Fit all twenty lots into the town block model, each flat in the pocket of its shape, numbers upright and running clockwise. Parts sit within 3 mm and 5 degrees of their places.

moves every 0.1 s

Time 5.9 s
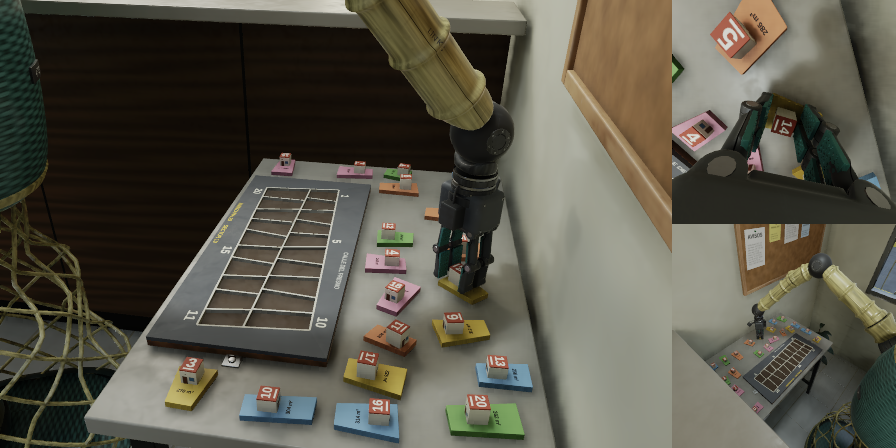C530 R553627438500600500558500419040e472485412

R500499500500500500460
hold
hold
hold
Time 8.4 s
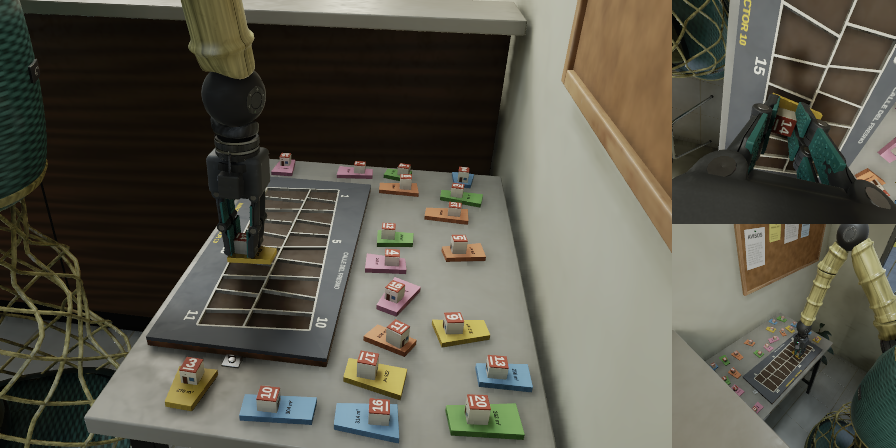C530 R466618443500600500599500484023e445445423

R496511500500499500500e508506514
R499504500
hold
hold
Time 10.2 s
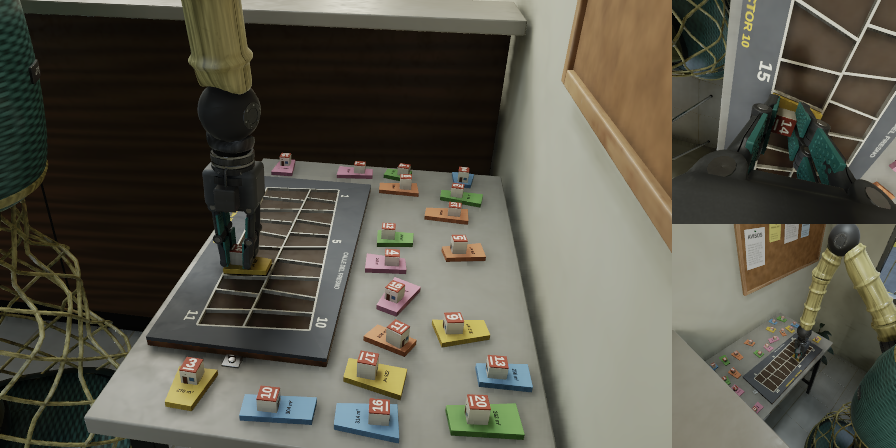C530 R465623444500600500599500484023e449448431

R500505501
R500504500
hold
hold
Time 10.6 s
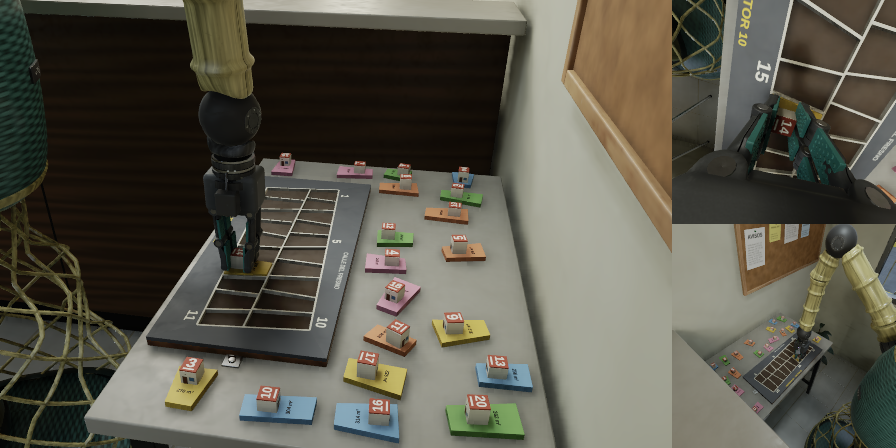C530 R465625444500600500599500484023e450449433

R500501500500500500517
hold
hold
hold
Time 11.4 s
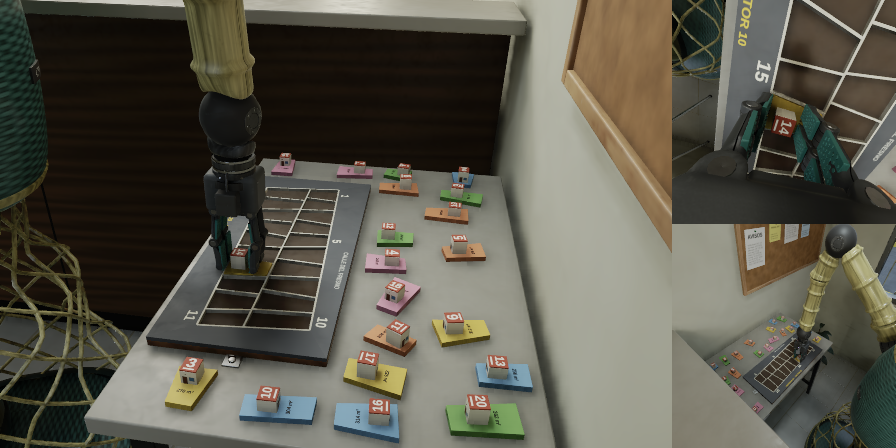C530 R465624444500600500599500484040e450449432

R499477494500504500500
R499472487500509500500
R497478473500520500500
R495489460500531500500
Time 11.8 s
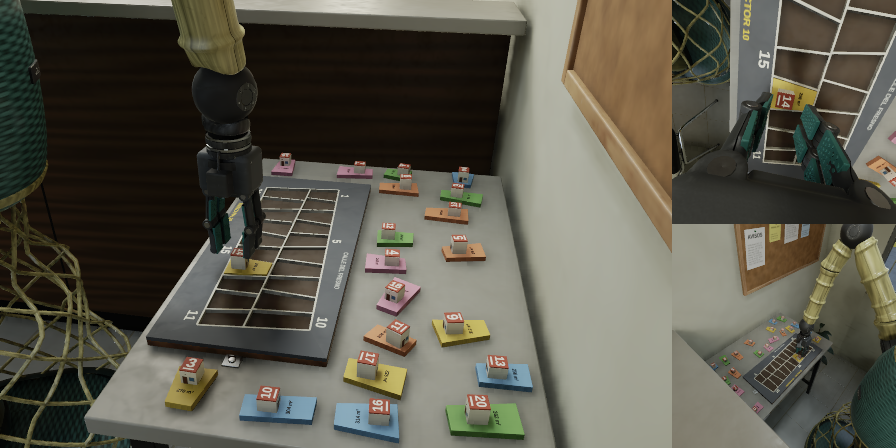C530 R465614437500600500595500468040e441441419

R496497452500537500500
R496500448500539500500
R495501447499539500500
R495501447499539500500
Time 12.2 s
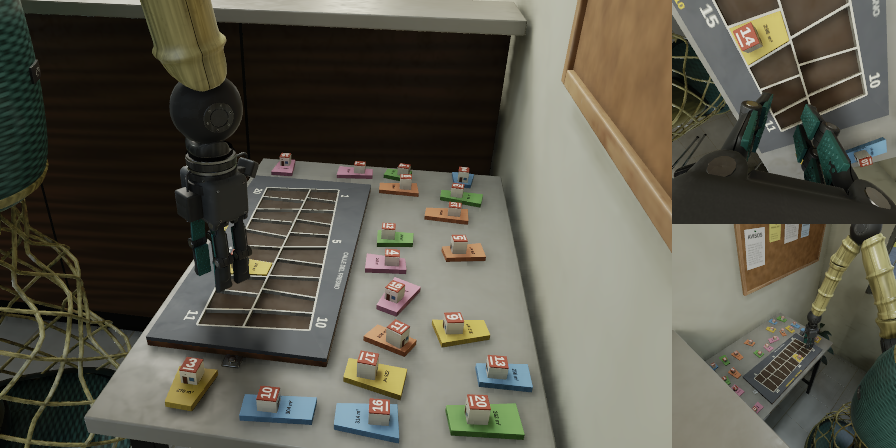C530 R463614418500600501568501426040e436440406

R495502448499540500500
R495502448499540500500
R495502449499538501500
R496501454499534501500
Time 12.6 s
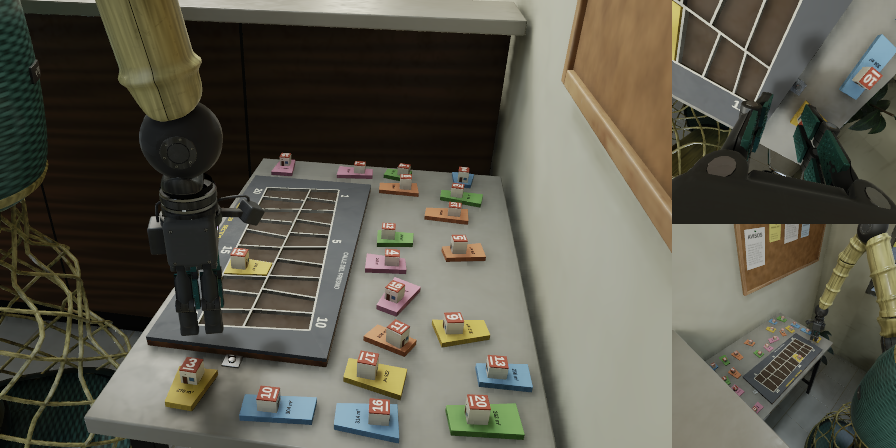C530 R461615395500600501514501401040e431441392

R498500467498524500500
R498500482498514500500
R500500494
R500500499499501500500
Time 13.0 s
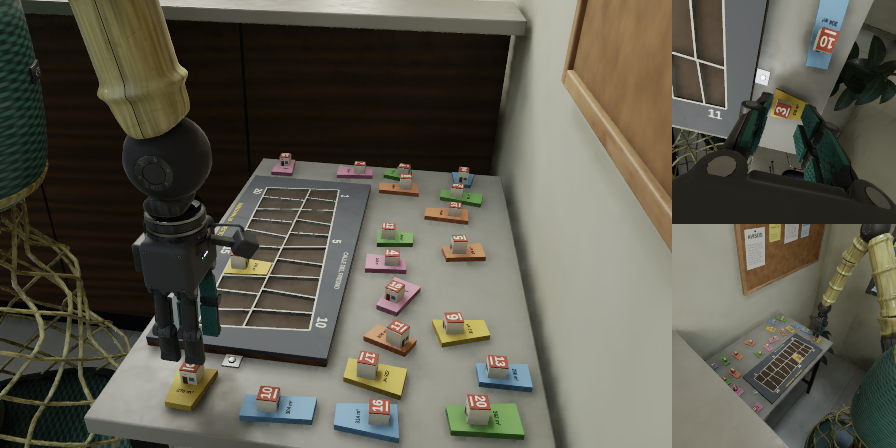C530 R460615382500600500482500402040e429442388

hold
hold
R499502501500500500500
R497506502
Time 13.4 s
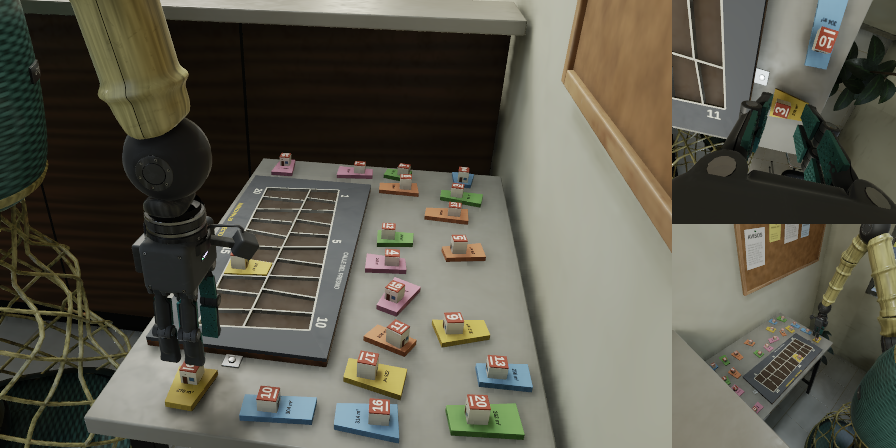C530 R460615382500600500482500402040e430442388

R497513502
R498518501500501500500
R499521501
R500520501
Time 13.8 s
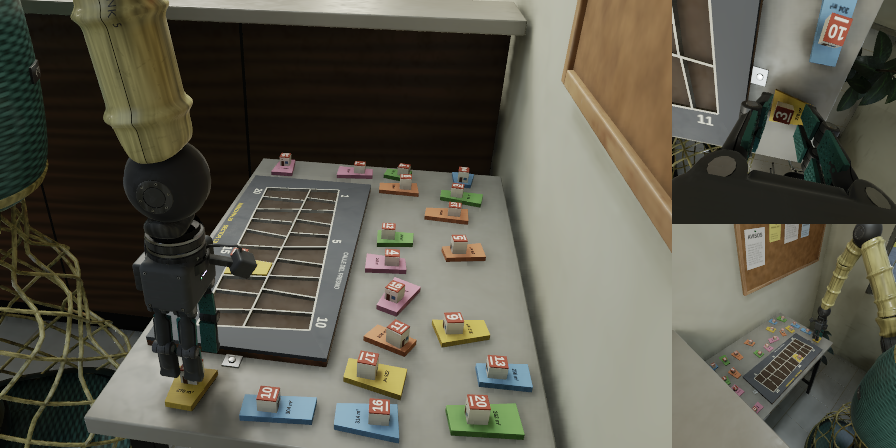C530 R459623383500600500481500402040e437448388

R500514501
R499508500
hold
hold
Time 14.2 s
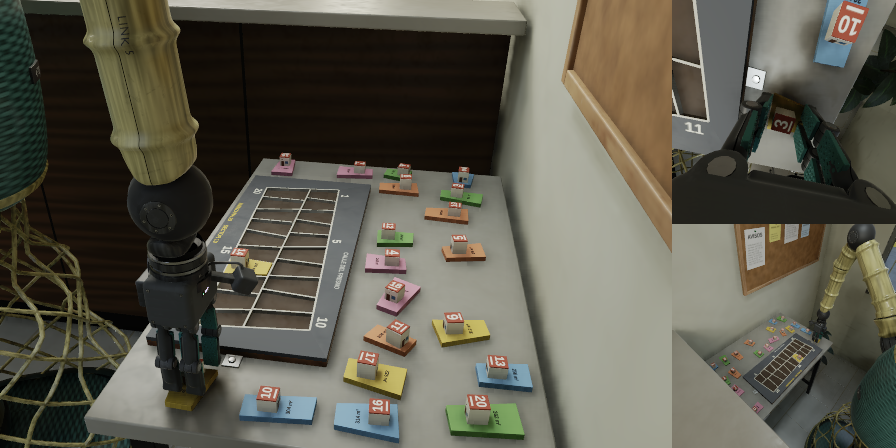C530 R459627383500600500481500402040e441451388

R500499501500500500460
R500500501
hold
hold
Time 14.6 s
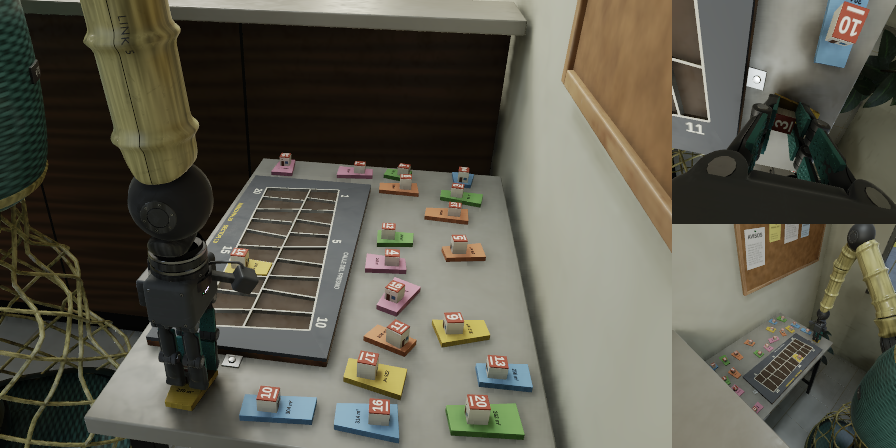C530 R459627383500600500481500402023e441451388

hold
hold
R500494500
R500487502
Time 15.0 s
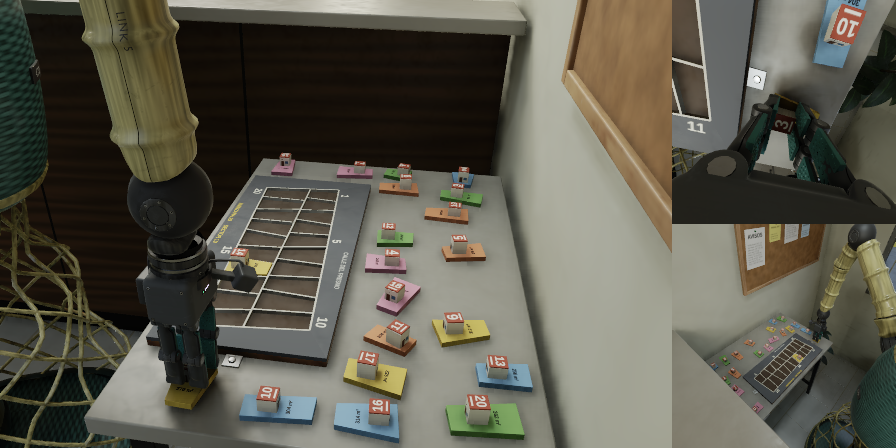C530 R459626383500600500481500402023e440451388

R503476510500504500500
R507469521500509500500
R513472535499514500500
R517482547499519500500
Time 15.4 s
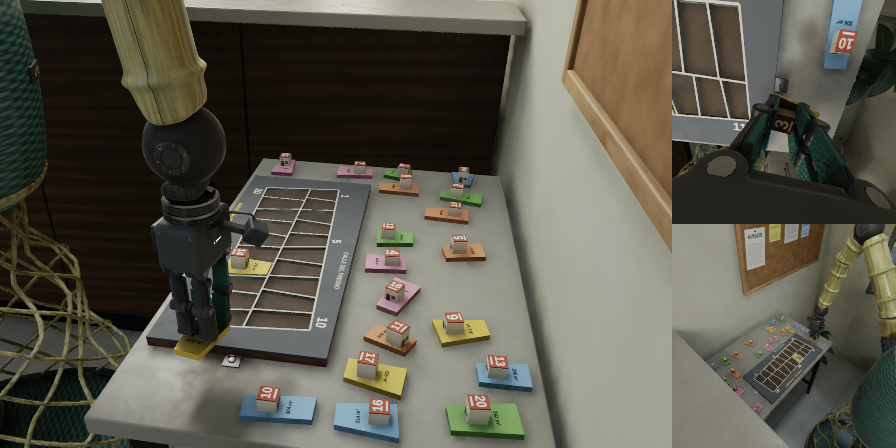C530 R463614394500600499465499406023e435441398

R520492553500522500500
R520498554501523500500
R520500553501523500500e512502542
R520500554501523500500
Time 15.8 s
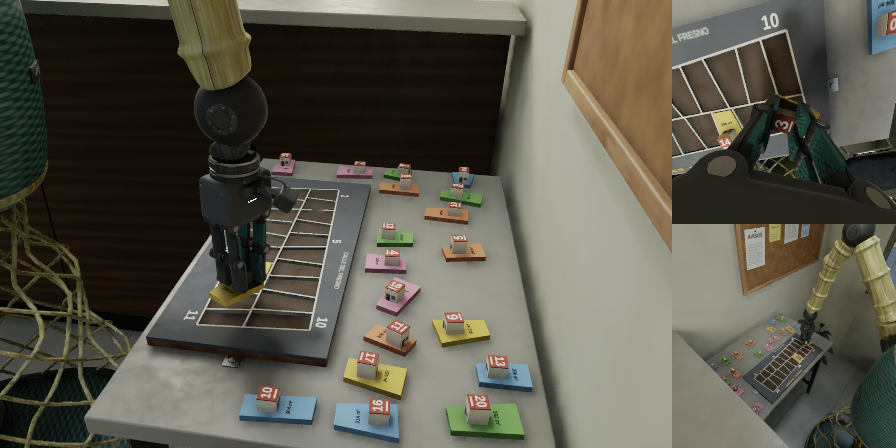C530 R472613418500600499435499424023e440440421

R521500555501523499500
R520500555501523499500
R520500554500523500500
R520500553500523500500
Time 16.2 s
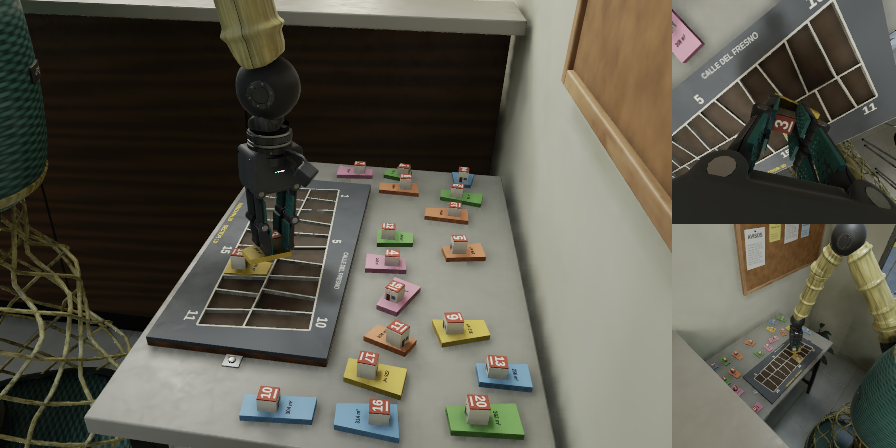C530 R480613442499600499413499451023e442442445

R521500554501523499500
R521500554501523499500
R520500554501523500500
R520500554500522500500
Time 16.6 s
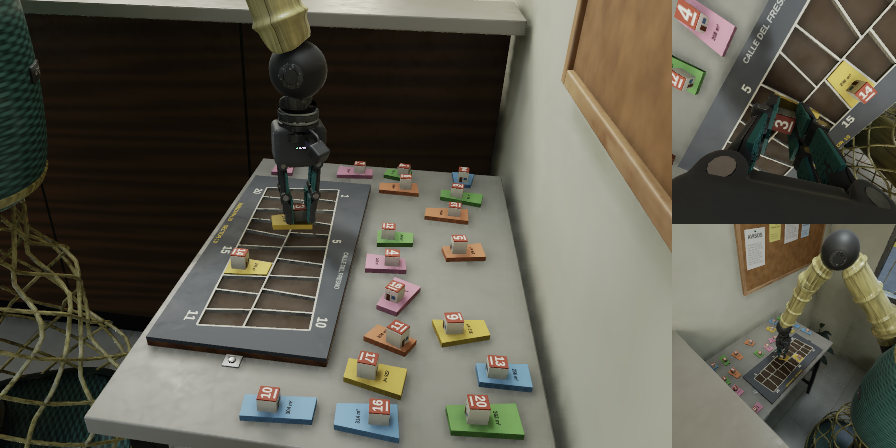C530 R489613465499600500401499485023e440446469

R520502553500522499500
R519506550500521499500e496517541
R515513539501517500500e505518522
R510519525501511500500e512517508
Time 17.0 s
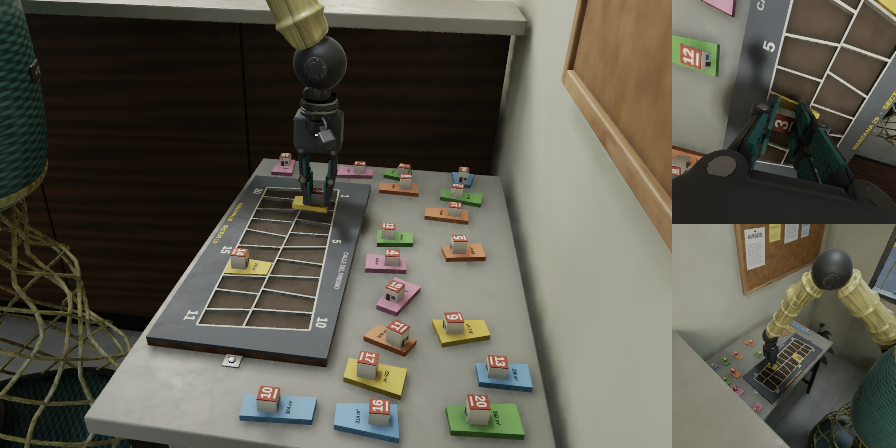C530 R496617485499600499401499513023e438454489

R505518511501505499500e513512497
R502510503e510505492
R500504500e506502493
R500500499500500500500e502500497
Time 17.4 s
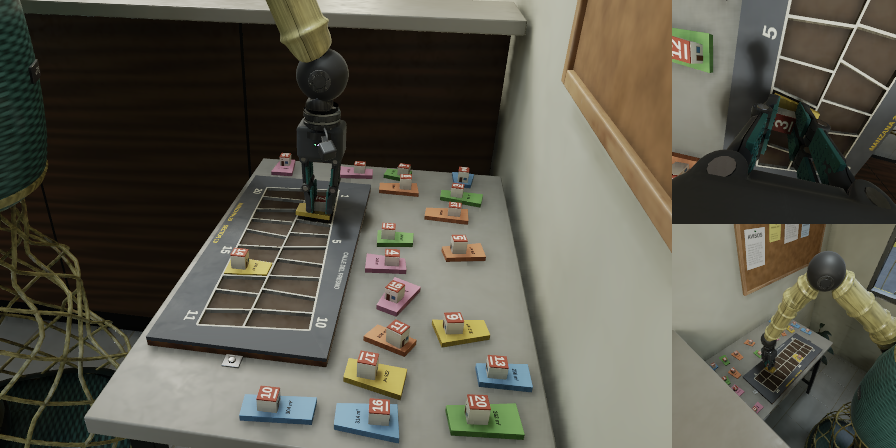C530 R497621487500600500401500515023e442458487

Re500500499
hold
R500500500
R501501499
R502504498
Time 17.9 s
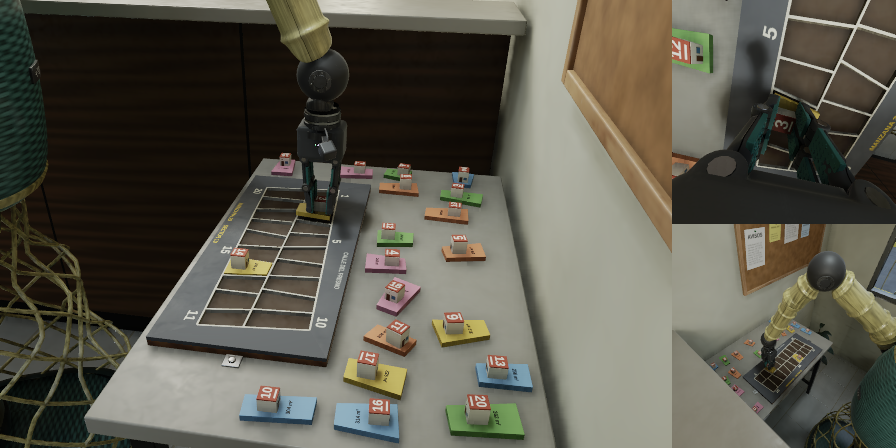C530 R497622487500600500401500515023e442458487

R502506499
R501506500
R500505500
R500504500
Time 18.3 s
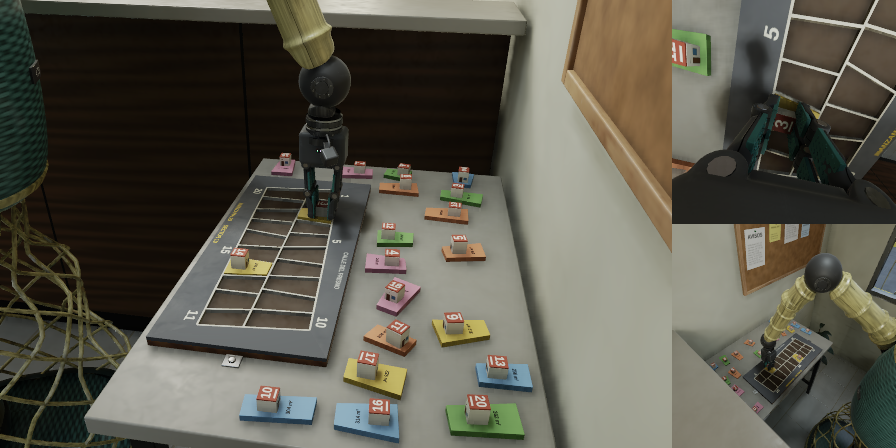C530 R498624486500600500401500515023e444460487

hold
hold
R500502500500501500517
hold
